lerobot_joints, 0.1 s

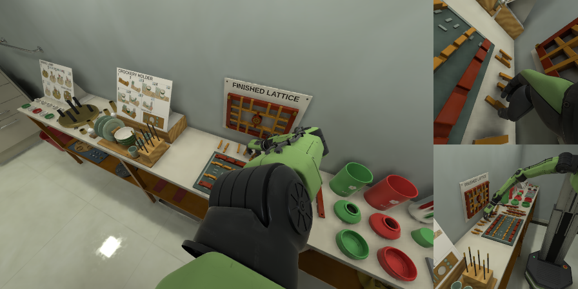R joints -44 61 49 18 65, 138 -709 36, -6 -21 -97, 96 -29 0, 23, tips 15 28 124, 23 66 126, 6 66 126, -10 40 66. Torso joints 813. Base. Head -65 48. Camera 83 -72 786, 28 -61 -74, -91 -42 0
{"j1.pos": -44.1, "j2.pos": 61.1, "j3.pos": 48.7, "j4.pos": 18.0, "j5.pos": 65.2, "grip.pos": 24, "thumb_x.pos": 15.3, "thumb_y.pos": 27.5, "thumb_z.pos": 124.4, "index_x.pos": 23.5, "index_y.pos": 65.8, "index_z.pos": 125.6, "middle_x.pos": 6.2, "middle_y.pos": 66.2, "middle_z.pos": 125.8, "ring_x.pos": -9.9, "ring_y.pos": 40.2, "ring_z.pos": 65.7, "t1.pos": 812.7, "forward.pos": 0.0, "left.pos": 0.0, "turn_left.pos": 0.0, "pan.pos": -65.0, "tilt.pos": 48.0}

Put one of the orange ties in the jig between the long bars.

{"j1.pos": -44.9, "j2.pos": 61.7, "j3.pos": 49.1, "j4.pos": 18.0, "j5.pos": 66.0, "grip.pos": 25, "thumb_x.pos": 15.4, "thumb_y.pos": 27.0, "thumb_z.pos": 124.4, "index_x.pos": 23.5, "index_y.pos": 65.9, "index_z.pos": 125.6, "middle_x.pos": 6.2, "middle_y.pos": 66.0, "middle_z.pos": 125.8, "ring_x.pos": -9.9, "ring_y.pos": 40.3, "ring_z.pos": 65.7, "t1.pos": 795.0, "forward.pos": -0.1, "left.pos": 0.0, "turn_left.pos": 0.0, "pan.pos": -64.8, "tilt.pos": 48.0}
